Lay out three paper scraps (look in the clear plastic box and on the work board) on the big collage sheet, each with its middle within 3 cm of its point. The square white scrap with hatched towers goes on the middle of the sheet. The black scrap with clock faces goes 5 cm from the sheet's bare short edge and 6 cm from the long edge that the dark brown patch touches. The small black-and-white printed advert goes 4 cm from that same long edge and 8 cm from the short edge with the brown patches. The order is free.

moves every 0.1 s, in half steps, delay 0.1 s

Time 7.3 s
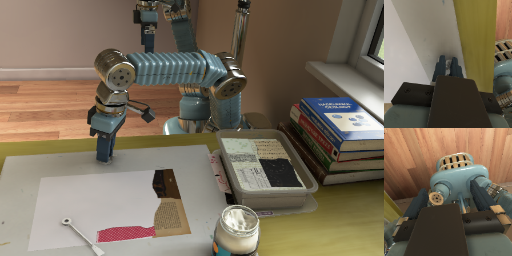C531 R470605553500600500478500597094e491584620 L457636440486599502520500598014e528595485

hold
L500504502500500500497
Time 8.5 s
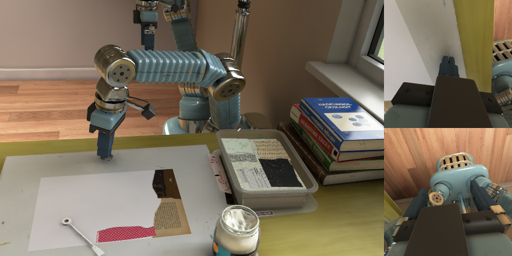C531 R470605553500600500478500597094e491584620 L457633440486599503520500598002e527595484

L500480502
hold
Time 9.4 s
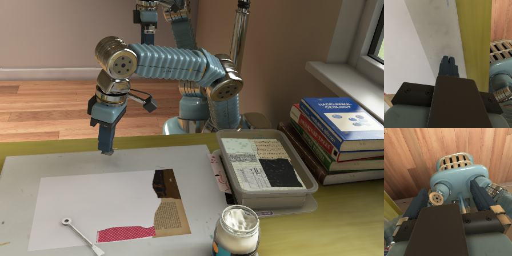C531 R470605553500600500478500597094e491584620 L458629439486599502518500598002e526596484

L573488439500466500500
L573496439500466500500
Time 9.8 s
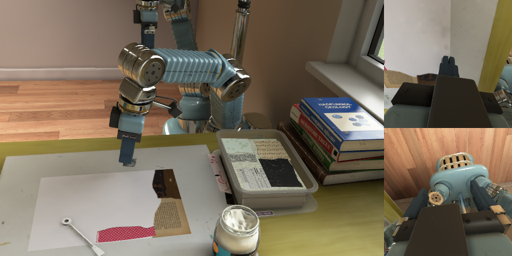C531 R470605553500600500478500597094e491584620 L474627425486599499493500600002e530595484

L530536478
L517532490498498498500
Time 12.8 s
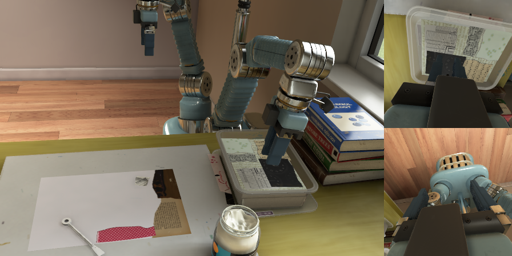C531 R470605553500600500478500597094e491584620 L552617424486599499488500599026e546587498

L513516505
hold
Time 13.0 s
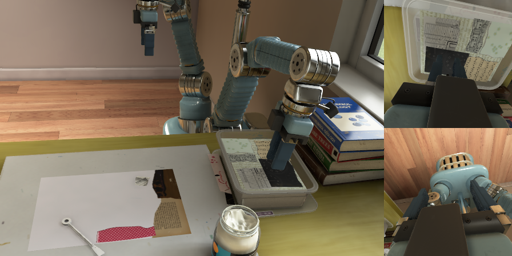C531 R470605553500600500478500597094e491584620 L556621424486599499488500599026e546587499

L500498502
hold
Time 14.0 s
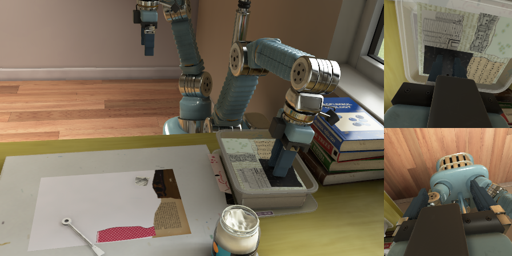C531 R470605553500600500478500597094e491584620 L557625424486599499488500599026e546586500

hold
hold
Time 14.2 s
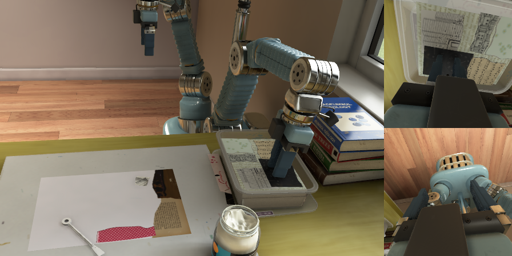C531 R470605553500600500478500597094e491584620 L557625424487599498488500599026e546586500

L500506502500500502496
L500504502
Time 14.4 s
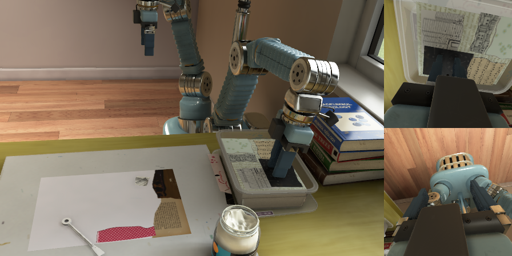C531 R470605553500600500478500597094e491584620 L557625424487599498488500599026e546586500

L500504500500500500496
L502504500500500500496
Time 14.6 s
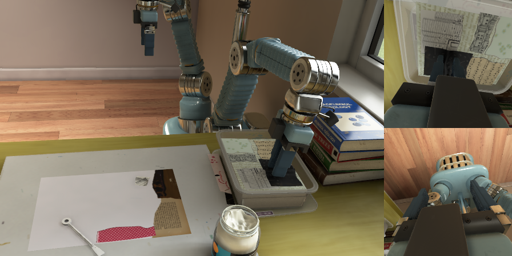C531 R470605553500600500478500597094e491584620 L557625424486599498488500599022e546586500

hold
L502502500500500502496
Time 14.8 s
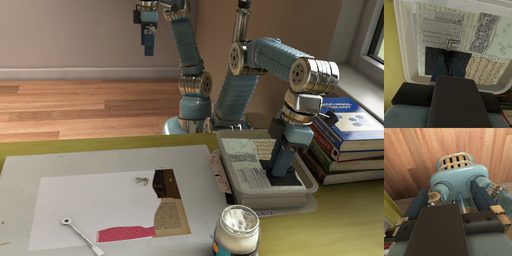C531 R470605553500600500478500597094e491584620 L557625424487599498488500599018e546586500

hold
L500502502500500500496
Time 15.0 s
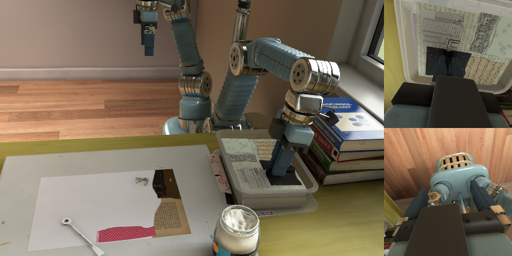C531 R470605553500600500478500597094e491584620 L557625424486599498488500599014e546586500

L500504502
L500502502500500500497
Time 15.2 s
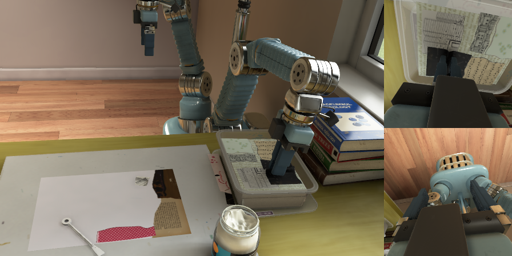C531 R470605553500600500478500597094e491584620 L557625424487599498488500599011e546586500

hold
L502502500500500502497
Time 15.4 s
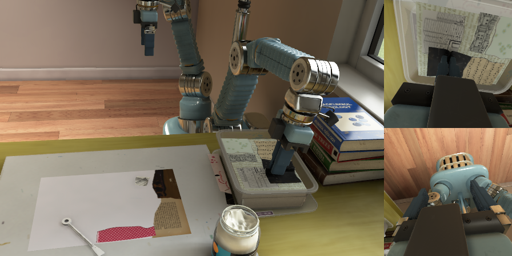C531 R470605553500600500478500597094e491584620 L557625424487599498488500599006e546586500

hold
L500504500500500500500
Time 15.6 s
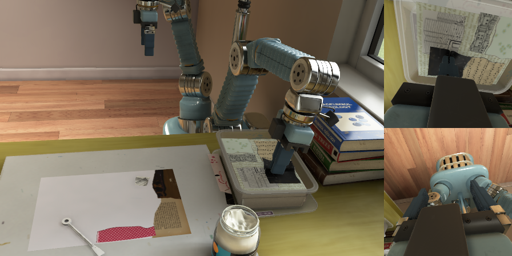C531 R470605553500600500478500597094e491584620 L557625424486599498488500599002e546586500

L500494502
L500482502
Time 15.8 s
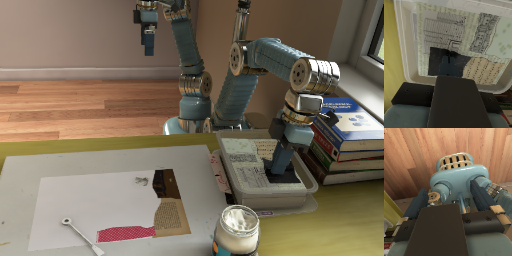C531 R470605553500600500478500597094e491584620 L557625424486599498488500599002e546586500

L500468502
L500456502
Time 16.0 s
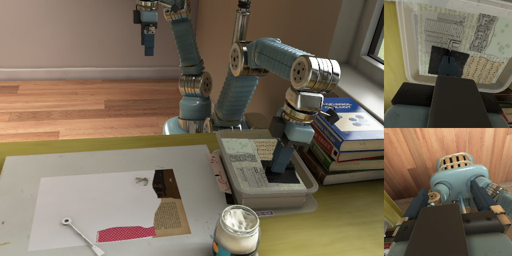C531 R470605553500600500478500597094e491584620 L557623424486599498488500599002e546587500

L500454502
L500460502
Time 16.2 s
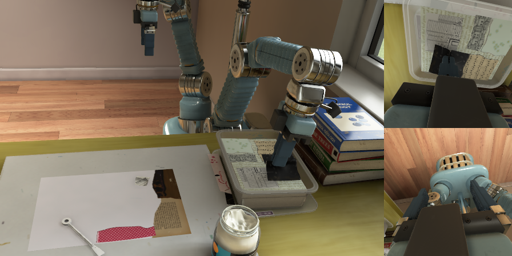C531 R470605553500600500478500597094e491584620 L557620424486599498488500599002e547587498

L500476502
L500488502
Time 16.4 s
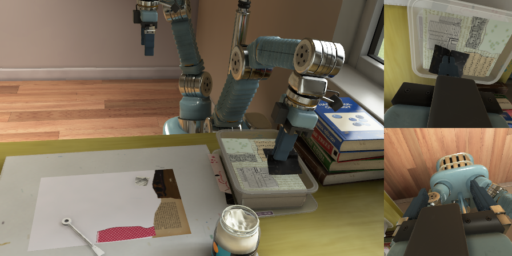C531 R470605553500600500478500597094e491584620 L557615424486599498488500599002e547588497

hold
hold
L478496499
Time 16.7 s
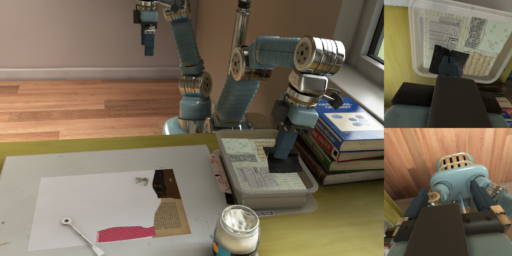C531 R470605553500600500478500597094e491584620 L557615424486599498488500599002e547588496

L451496494
L426494489500498500500
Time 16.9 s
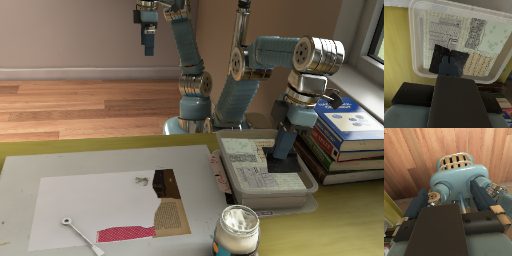C531 R470605553500600500478500597094e491584620 L557615424486599498488500599002e547588496

L408494487
L398496486498496500500
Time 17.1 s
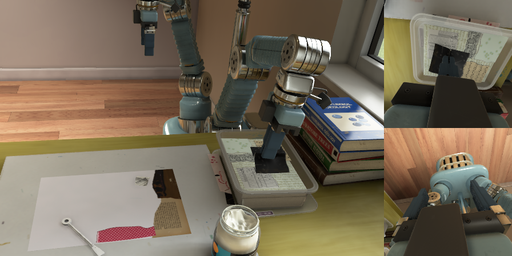C531 R470605553500600500478500597094e491584620 L550615423486599498488500599002e546588496

L394496486
L396498486498498502500
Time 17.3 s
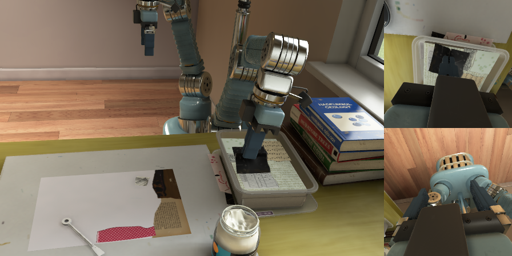C531 R470605553500600500478500597094e491584620 L537614421487599498486500599002e544588495

L394500486498498504500
L394502488495496507500
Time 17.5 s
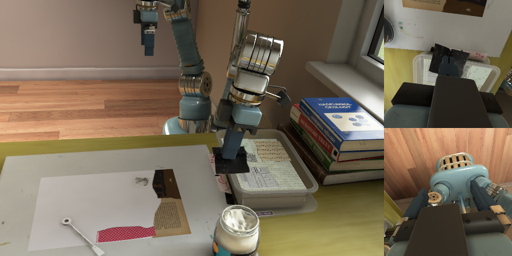C531 R470605553500600500478500597094e491584620 L525614419487599497485501599002e543590493

L396504488493496507500
L394508490493498507500
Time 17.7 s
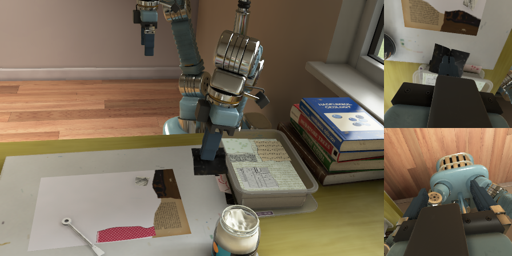C531 R470605553500600500478500597094e491584620 L514615417485599496484502599002e540591490

L394510490491498509500
L394510490489498509500
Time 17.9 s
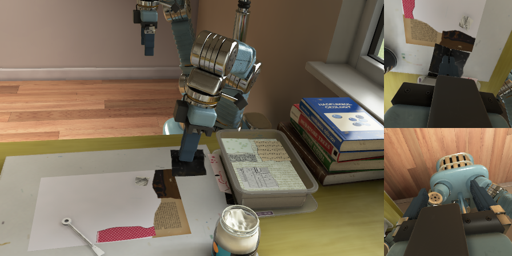C531 R470605553500600500478500597094e491584620 L502616416483598493483504598002e538592488

L394510490489498509500
L394512490489498509500
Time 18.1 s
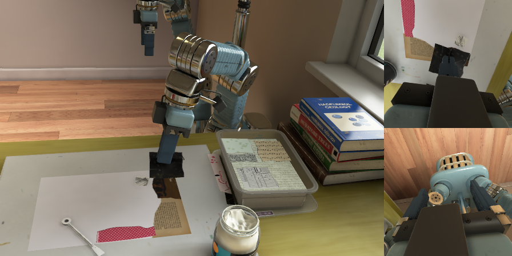C531 R470605553500600500478500597094e491584620 L491618415480597490482507598002e535593487

L396512490489496509500
L392512491489496509500
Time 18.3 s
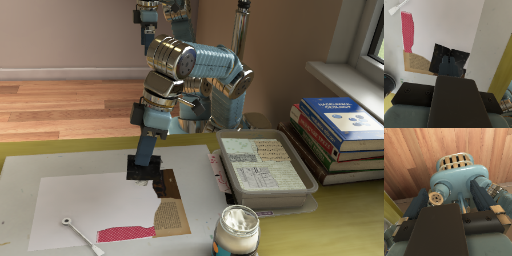C531 R470605553500600500478500597094e491584620 L480619414478596486481510598002e532594484

L392510489491498509500
L394510488489498509500
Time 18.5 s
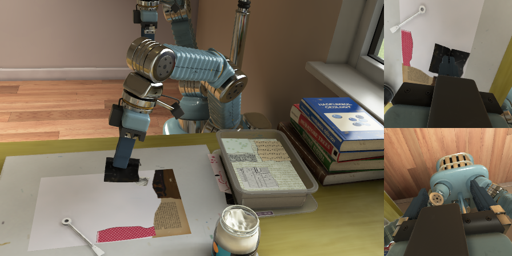C531 R470605553500600500478500597094e491584620 L468621413475595482479513597002e527597482

L398514488489498509500
L414522486493498507500
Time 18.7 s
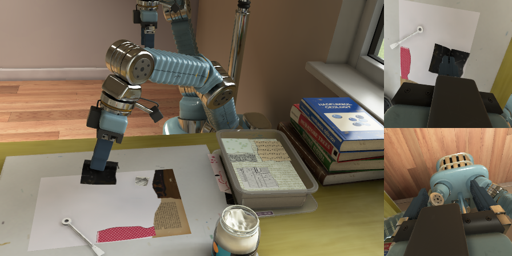C531 R470605553500600500478500597094e491584620 L457623411472594479478515596002e520600479

L435532481496498504500
L459536479
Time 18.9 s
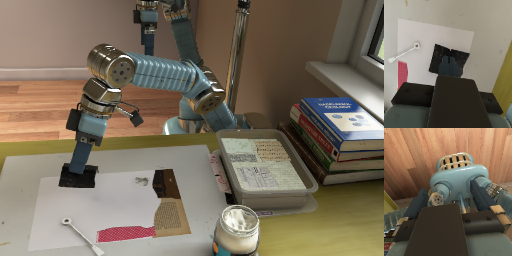C531 R470605553500600500478500597094e491584620 L447625410470592476477517596002e513604477

L478532482
L490522487500500500500
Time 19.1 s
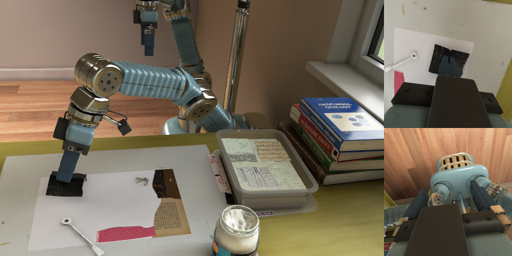C531 R470605553500600500478500597094e491584620 L442629407470592476476517596002e509608476

L495514493500500500514
hold
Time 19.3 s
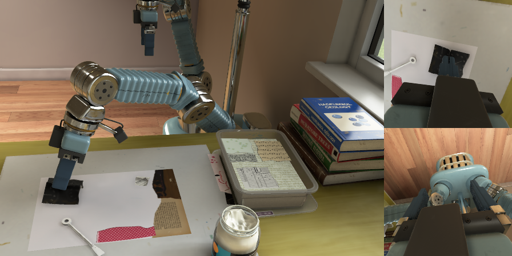C531 R470605553500600500478500597094e491584620 L440633406470592476476517596002e508609475

L502500500
hold
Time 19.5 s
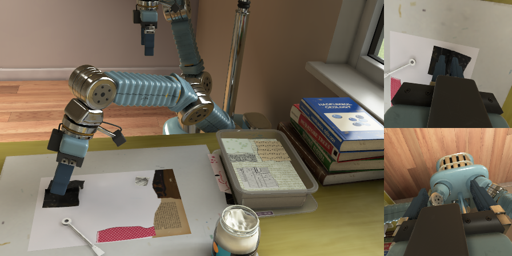C531 R470605553500600500478500597094e491584620 L440634405470592476476517596016e508610474

hold
hold
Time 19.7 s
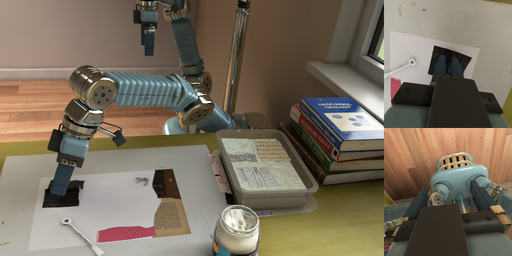C531 R470605553500600500478500597094e491584620 L440634405470592476476517596016e508610474

L510474513
L521456522500500500510
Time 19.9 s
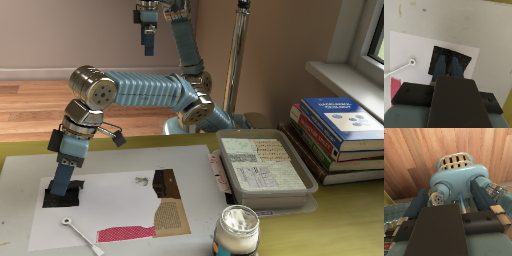C531 R470605553500600500478500597094e491584620 L440634405470592476476517596016e508610474

L551450524502500498500
L579458521505502495500e555470508
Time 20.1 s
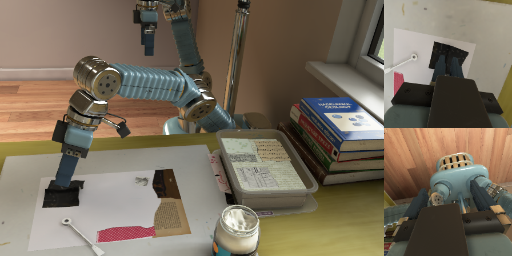C531 R470605553500600500478500597094e491584620 L442630407470592476476517596016e509608476

L603466516509502493500e565468508
L608476511509500493500e564470515
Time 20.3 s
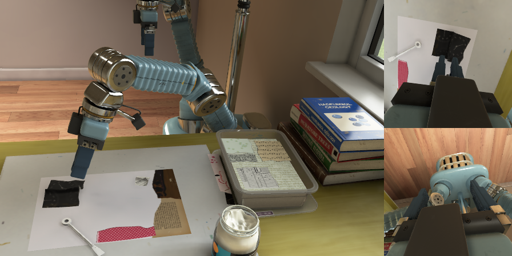C531 R470605553500600500478500597094e491584620 L450625409471593477477516596016e515604477

L612480511509500493500e561470519
L610482511509502491500e550476518
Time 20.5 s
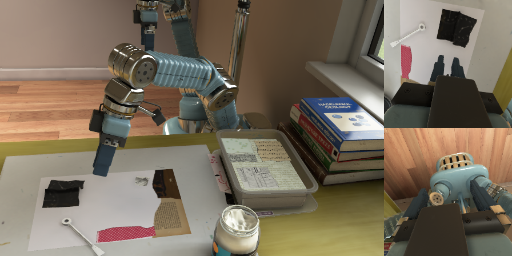C531 R470605553500600500478500597094e491584620 L461623410473594480477514596020e523600479

L610482511511502491500
L610480511511502491500
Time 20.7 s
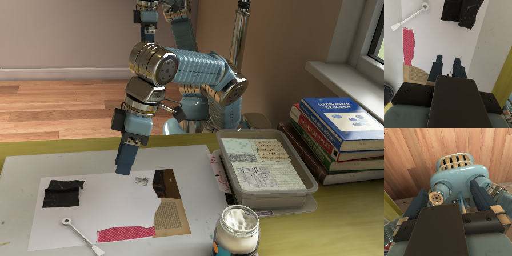C531 R470605553500600500478500597094e491585620 L476621411477596485479510597026e528597481

L610480509509502493500
L612482509509502493500
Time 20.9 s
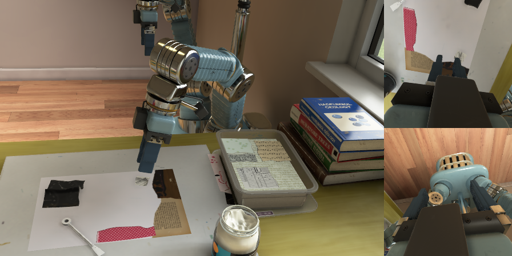C531 R470605553500600500478500597094e491584620 L487619412479597488480507598026e533595483

L612482511509500491500
L610482511509500491500
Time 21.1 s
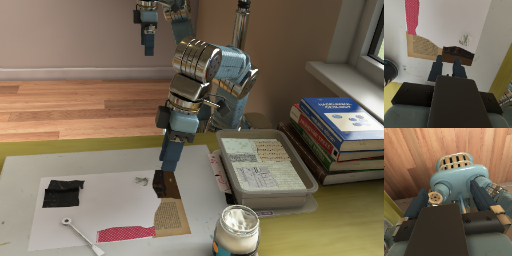C531 R470605553500600500478500597094e491584620 L499618413481598492480505598026e536594485

L610484511507502493500
L610488509505502495500
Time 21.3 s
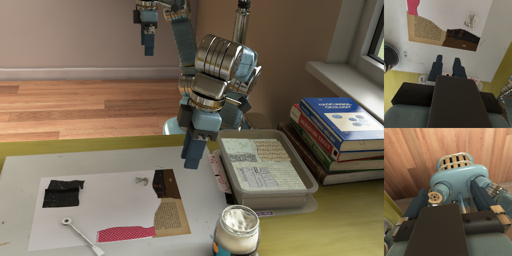C531 R470605553500600500478500597094e491584620 L510616414484599495480502598026e539593486

L610490511504502496500
L608494511
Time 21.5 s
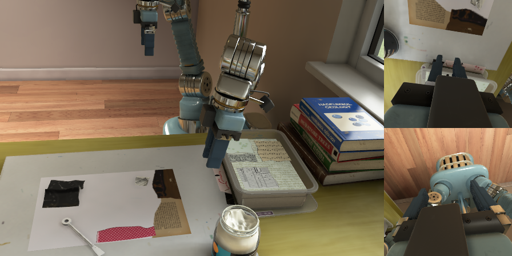C531 R470605553500600500478500597094e491584620 L522615415485599496481501598026e541592488

L600504512502502498500
L586512512
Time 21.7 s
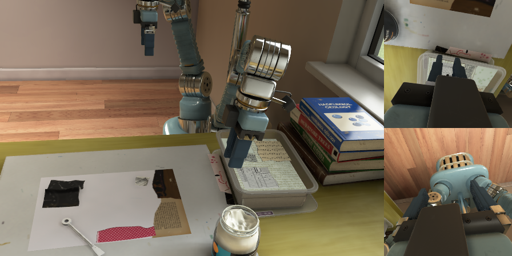C531 R470605553500600500478500597094e491584620 L533615416486599497482500598026e543591490

L557522509
L531524508
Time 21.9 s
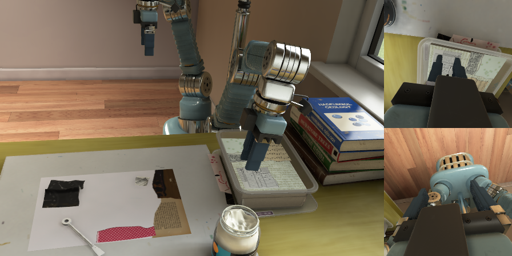C531 R470605553500600500478500597094e491584620 L541617417486599498482500598026e545590492

L513516505
hold
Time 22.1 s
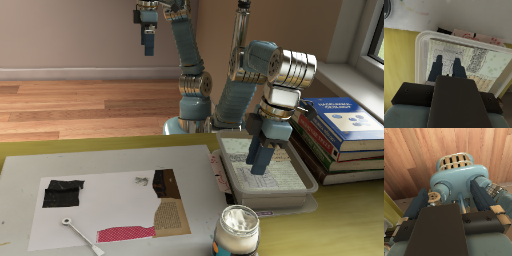C531 R470605553500600500478500597094e491584620 L544620418486599498483500598026e545589494

hold
hold
L502504502
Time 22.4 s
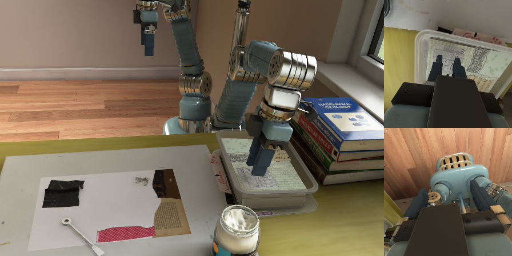C531 R470605553500600500478500597094e491584620 L544621418487599498482500598026e546589494

L502516500
L502522500
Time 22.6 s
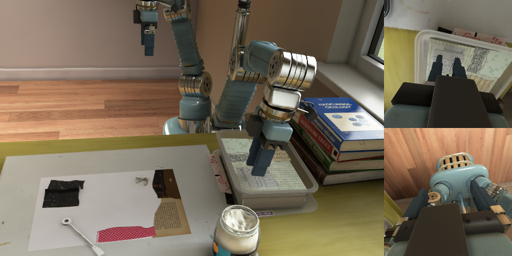C531 R470605553500600500478500597094e491584620 L544621418487599498483500598026e545589494

L500520500
L500512502
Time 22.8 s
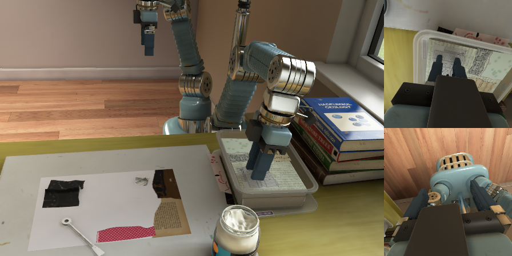C531 R470605553500600500478500597094e491584620 L544624417487599498483500598026e545588495

L500506502
L500506502
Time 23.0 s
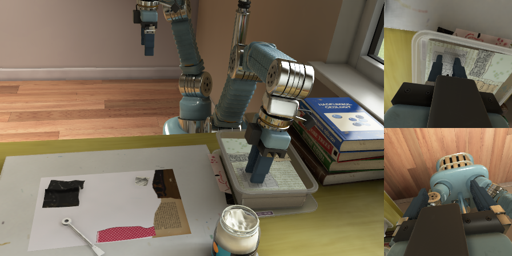C531 R470605553500600500478500597094e491584620 L544625417487599497483500598026e545588496

hold
L500504502500500502496
